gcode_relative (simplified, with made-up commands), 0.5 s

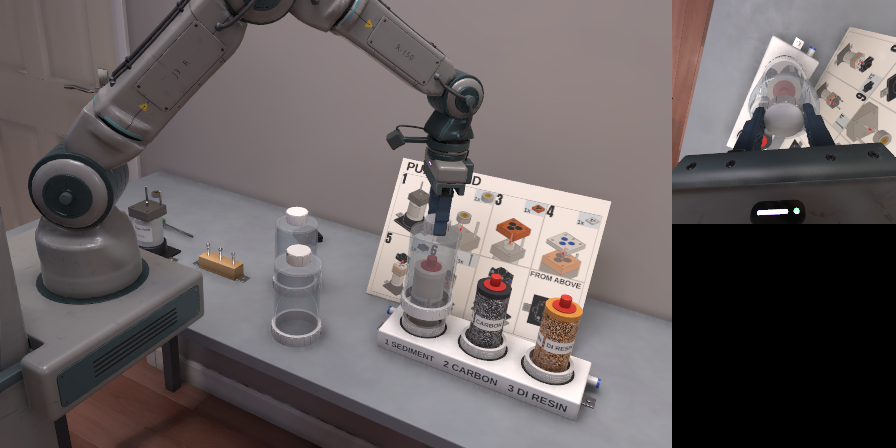R 441 -418 1054, 0 0 -100, 84 54 0, 43. Base. Camera -473 -710 1497, 79 42 -44, 50 -87 6

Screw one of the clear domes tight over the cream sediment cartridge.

G91 G1 X-0.1 Y0.4 Z-9.5 A0.2 B-0.1 C-0.1 S34.3
